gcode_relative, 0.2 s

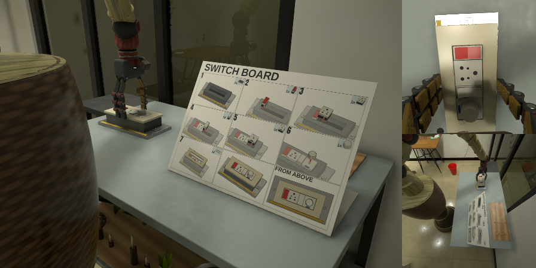R 682 199 63, -1 0 -100, 98 -18 -1, 93. Base. Camera -180 -470 399, 84 39 -37, 42 -91 0

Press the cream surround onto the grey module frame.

G91 G1 X-1.2 Y-0.3 Z-7.6 A-0.2 B-0.1 C0.0 S82.4
